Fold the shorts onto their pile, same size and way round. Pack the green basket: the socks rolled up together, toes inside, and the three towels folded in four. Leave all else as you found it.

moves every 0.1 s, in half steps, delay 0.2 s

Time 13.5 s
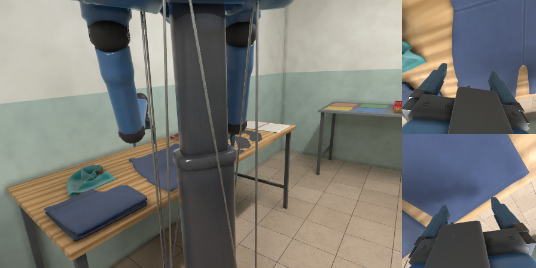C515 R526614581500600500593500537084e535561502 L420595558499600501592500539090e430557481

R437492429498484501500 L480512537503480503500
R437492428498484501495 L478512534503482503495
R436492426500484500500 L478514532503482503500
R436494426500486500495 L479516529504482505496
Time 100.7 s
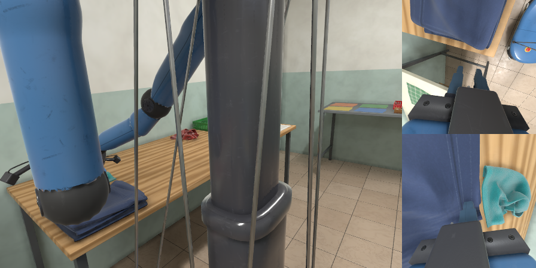C515 R379618484463588530432453556000e465527441 L388591406476595520573531439027e452545333

hold
hold
R504502500
R504496499
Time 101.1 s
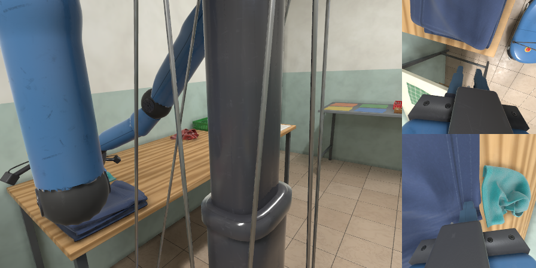C515 R379618484463588530432453556000e465527441 L388591406476595520573531439027e452545333

R501488497
R499482498
R499480498
R499484498
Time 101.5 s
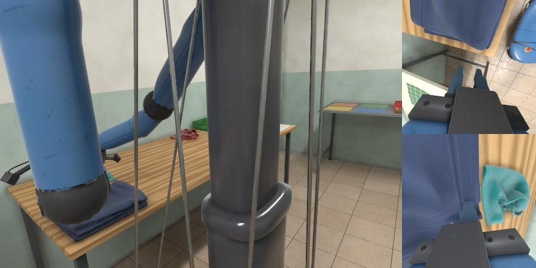C515 R380616484464588530432453556000e468529440 L388591407476595520573531439027e452545333

R504492505
R509498514
R515500518
R516500520
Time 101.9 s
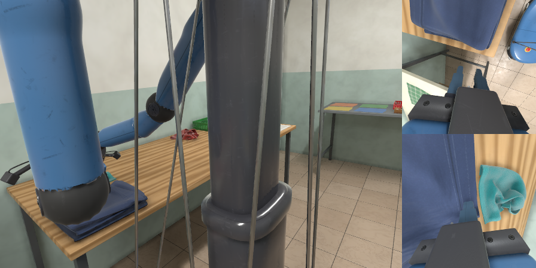C515 R381614485464588530432453556000e470530440 L388591406476595520573531439027e452545333

R514504516
R510510509
R506514504
R503516503
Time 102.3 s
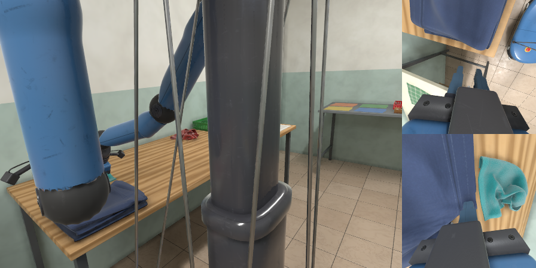C515 R383615488464588530432453556000e471531441 L388591407476595520573531439027e452545333

R501512502
R498508501
hold
hold
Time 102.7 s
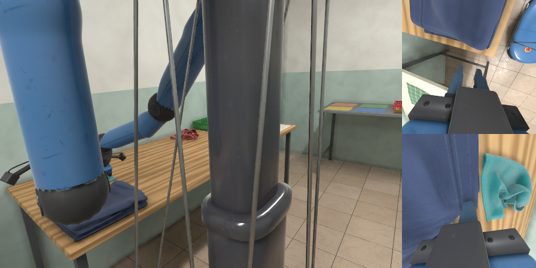C515 R384618489464588530432453556000e470529442 L388591407476595520573531439027e452545333

R502500499
hold
hold
R500502500
R499504498
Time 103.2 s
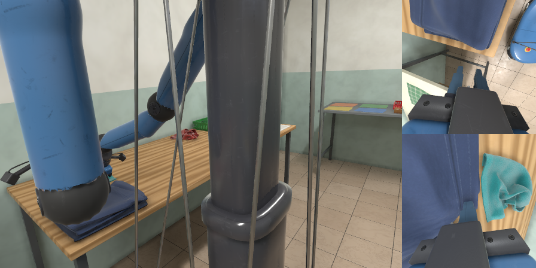C515 R384618489464588530432453556000e470529442 L388591407476595520573531439027e452545333

R496504495
R492502490
R491502486
R491502486
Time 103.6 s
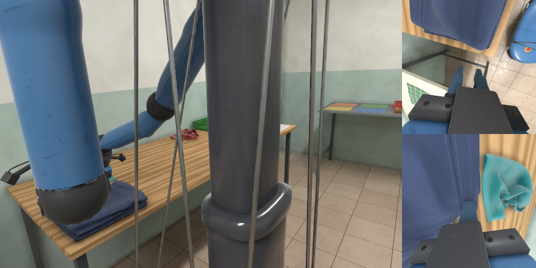C515 R383618488464588530432453556000e468528442 L388591407476595520573531439027e452545333

R492500490
R495496493
R499490496
R499484498
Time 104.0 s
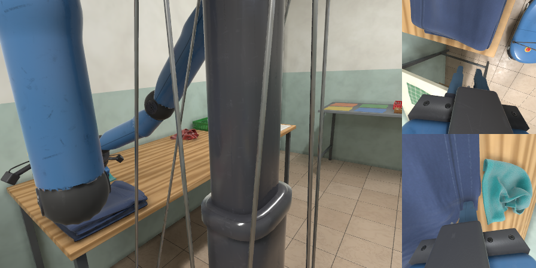C515 R382618486464588530432453556000e468528441 L388591407476595520573531439027e452545333

R499482498
R499484498
R500488500
R500492500
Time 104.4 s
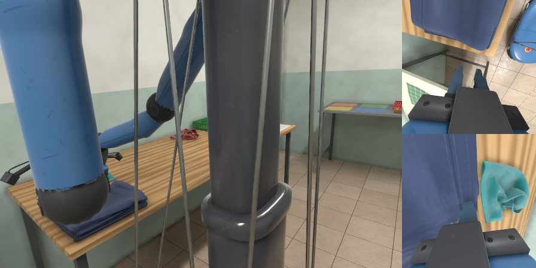C515 R381615485464588530432453556000e470530440 L388591407476595520573531439027e452545333

hold
hold
hold
R503494501498504501500 L498498501499494498500
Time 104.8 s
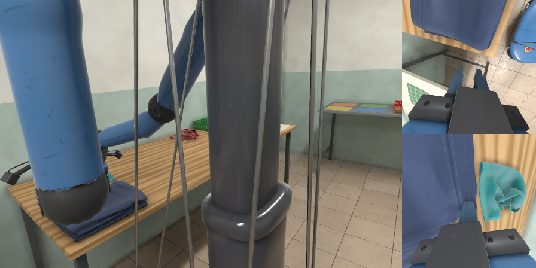C515 R381614486464588530432453556000e471530440 L388591407476595520573531439027e452545333

R503488503496508501510 L496496501500490496500
R507482506494512502508 L493496505502486493500
R507476508492516501510 L491494505502480493500
R507470508490520502500 L489492506501474491500
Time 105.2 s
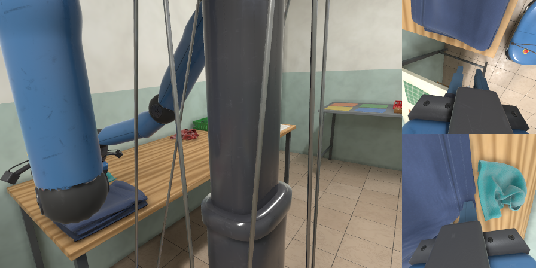C515 R382612486464589529436454561000e472531440 L387591407478596519578529445027e451545335

R508468510489522504515 L488490507501472491500
R511470511489524504500 L488492507501472491500
R511470511488524502505 L488492507501472491503
R511470511488522502500 L488492507501472491500
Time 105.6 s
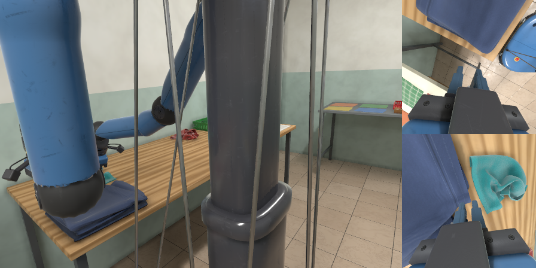C515 R384605488467590528448458575015e474532440 L384589409481597516590524462027e447545339

R511470511491522503504 L486492507501472491500
R511472511491524503500 L487492505501472491500
R511474511491522503505 L487492505502472493500
R509476514491522503500 L487494505502474493500
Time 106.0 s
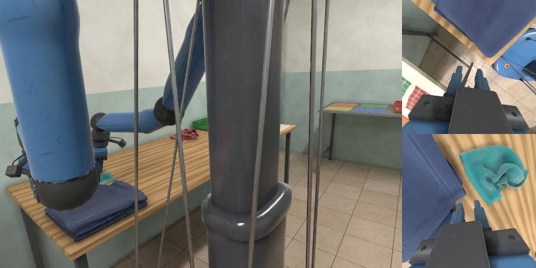C515 R386599490469592526461463584024e475533441 L382588410484598513596518480030e444545343

R511478513491522503500 L487494505502474493500
R511478513491522503500 L487496505502474495500
R511480513491522503503 L487494505502474495503
R511480513491522503500 L488494502500472494500
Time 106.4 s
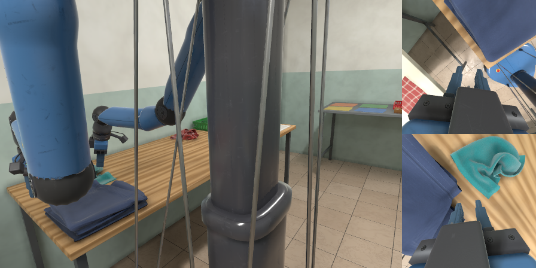C515 R389593494471593524479470593029e476533442 L378586411487598511599513503030e440544347

R512480515493520503500 L487496500500472494504
R512482515493520503500 L485496501502472495500
R512482515491522503503 L486496503502472495505
R512482515490522502500 L486496503500472496500
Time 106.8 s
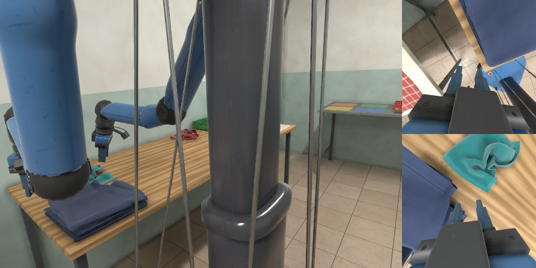C515 R391589497473594522495476597032e477533444 L375585412489599510597508525030e436544350

R512484515492522501500 L485496501500472496500
R514486514492522501500 L485496499500472496500
R514486516492522501500 L485496499500472496500
R514486516492522501500 L487496499500472496500
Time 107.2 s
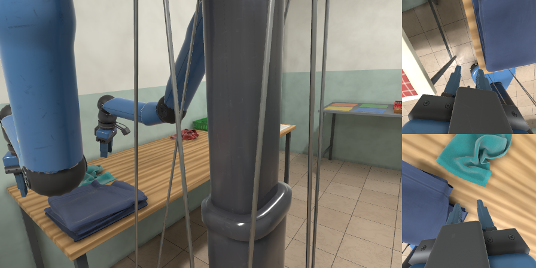C515 R394586500475595520513483598035e477532446 L372585412491599508589505545035e433543352

R514486516492522501504 L487496499500470496504
R513488517492522501500 L485496499501470497500
R514488516492522501500 L485498499501470497505
R512492515494518500500 L489500498501474497500
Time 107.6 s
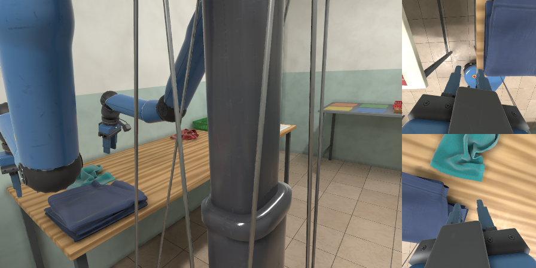C515 R397583504478596518529489595035e476531448 L369584412492599507577502564035e431542354

R511494511496516500500 L491498499501480497500
R507496508497512499500 L494498500499486498500
R506496504497506499500 L496498500499490498500
R503498503498502501500
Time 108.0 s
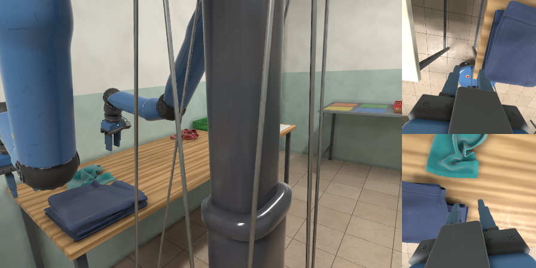C515 R399581507480596517541493591039e476530450 L367584412493600506565500576040e429541355

hold
hold
hold
hold
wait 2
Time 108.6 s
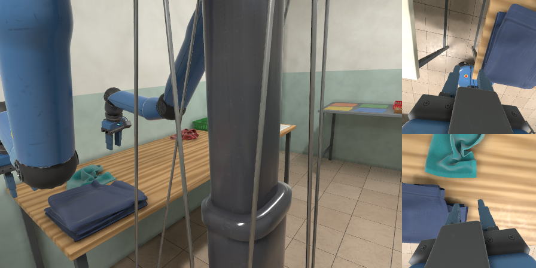C515 R399581507480597516542493591039e476530451 L366584411494600506563500577040e428541356

hold
B500499500
B501496500
B501492500
B502488500
B502485500
B503481500
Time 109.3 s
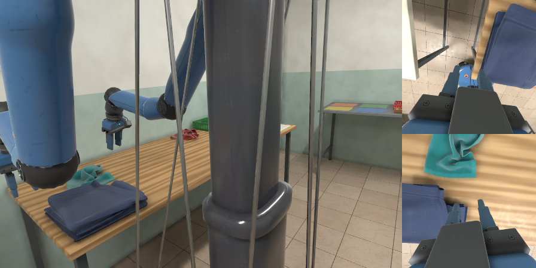C515 R400581508480597517542493591039e478530453 L367584413494600506563499577040e430541358

B503477500
B504473500
B504470500
B505466500
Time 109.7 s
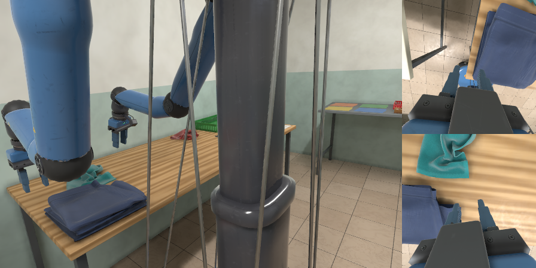C515 R405581517480597517542493591039e483530462 L372584421494600506563500577040e435541367

B505463500
B506460500
B506457500
B507453500
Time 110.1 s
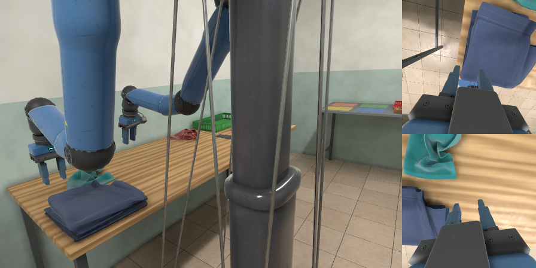C515 R414581530480597517542493591039e491530476 L380584435494600506563500577040e444541381

L502500499 B507450500
B508448501
B508445501
B508442500
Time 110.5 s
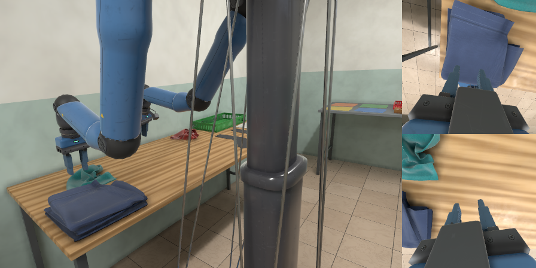C515 R425581548480597517542493591039e503530495 L392584453494600506563500577040e455541399

B508440500
B509439500
B510437500
B510435500
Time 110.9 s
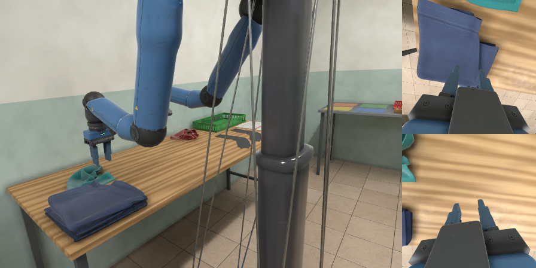C515 R438581571480597516542493591039e517530517 L405584475494600506563500577040e469541422

B509433500
B509432500
B510430500
B511429500
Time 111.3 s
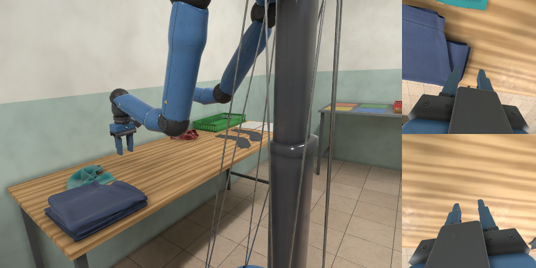C515 R453581596480597516542493591039e532530543 L420584500494600506563500577040e485541448

B510429500
B510429500
B510429501
B511428501
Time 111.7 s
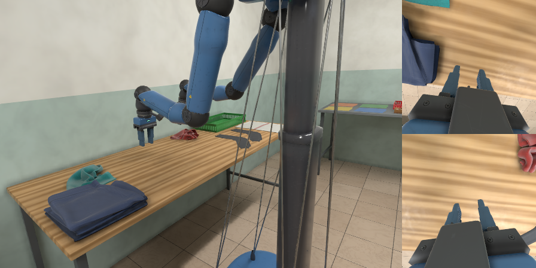C515 R470581623480597516542493591039e549530570 L437584528494600506563500577040e501541475

B511429500
B510429500
B510429500
B510430500
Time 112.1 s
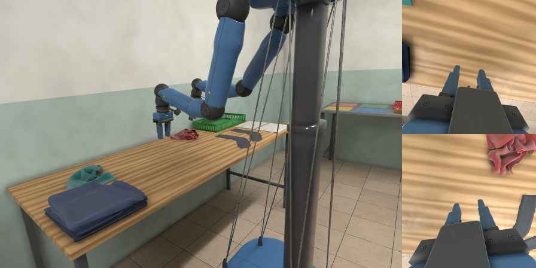C515 R486581651480597516542493591039e565530598 L454584555494600506563500577040e518541503

B510431500
B510433500
B510434500
B509435500
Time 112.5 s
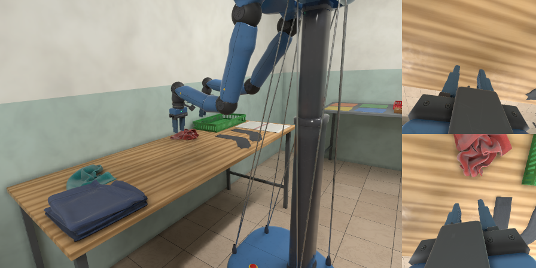C515 R503581678480597516541493591039e581530625 L470584582494600506563500577040e534541530

B509437501
B509439500
B508441500
B508443500
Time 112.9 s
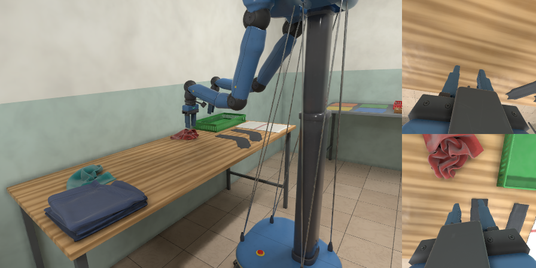C515 R517581702480597516541493591039e596530649 L485584607494600505563500578040e549541554

B508446500
B508449500
B507452500
B506455500
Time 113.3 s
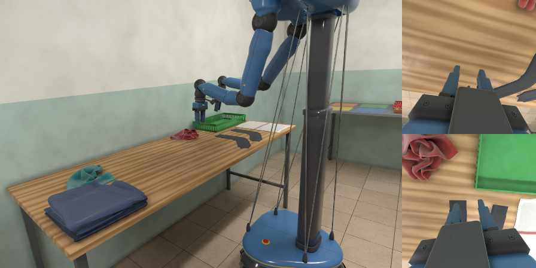C515 R529581722480597516541494591039e606530665 L496584626494600505563500578040e558541570

B506458500
B506461501
B505464500
B504467500
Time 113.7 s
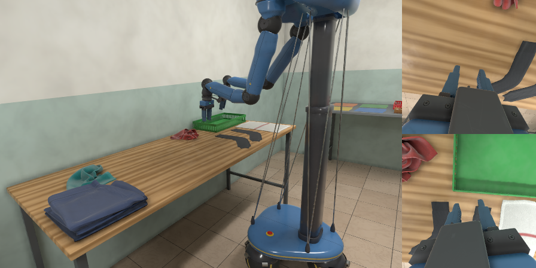C515 R541581741480597516541494591039e618530687 L508584645494600505563500578040e571541591

B504471500
B504475500
B503479500
B503482500
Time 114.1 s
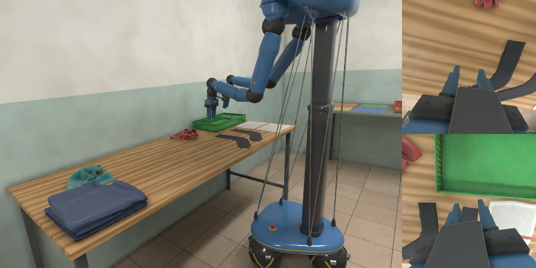C515 R548581753480597516541494591039e625530698 L516584657494600505563500578040e578541603

B502486500
B502490500
B501494500
hold
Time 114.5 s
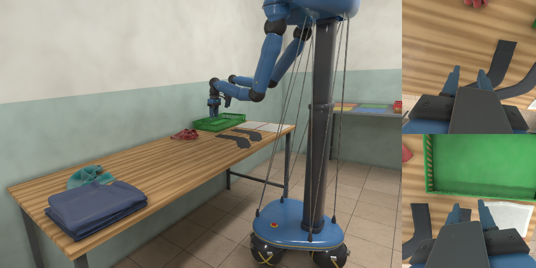C515 R552581760480597516541494591039e629530704 L519584664494600505563500578040e582541608

hold
hold
R499504498 L499504498
R500516500e500518500 L500516500e500518500
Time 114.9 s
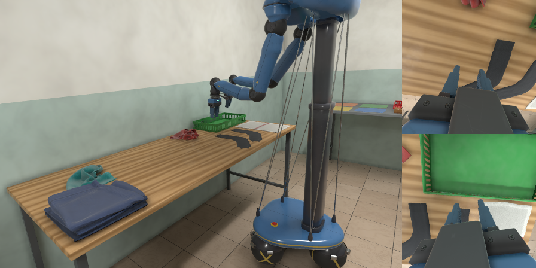C515 R552581760480597516541493591039e629530704 L520584665494600506563500578040e582541609

R501534502e500536500 L503534501e500536500
R501546502e500544500 L501544502e500544500
R501548502e500542500 L498548501e500542500
R500544500e500542500 L500546500e500542500
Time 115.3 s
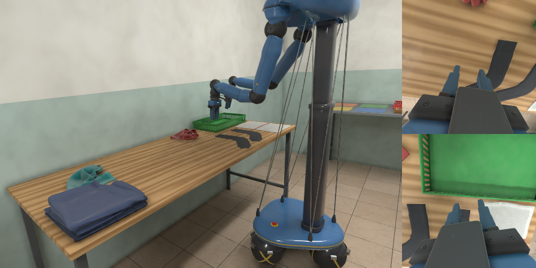C515 R552587760480597516541493591039e629536704 L520589664494600506563500578040e582547609

R499534498e500542500 L502536499e500542500
R499520498e500532500 L502520499e498532501
L500504500
hold
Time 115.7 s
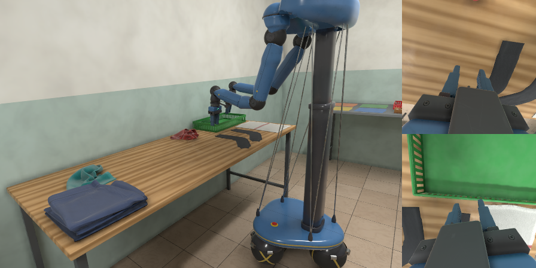C515 R552595760480597516541493591039e629543704 L520598665494600506563500578040e582555609

hold
R502500499
hold
R503500497 L508500499500502500500
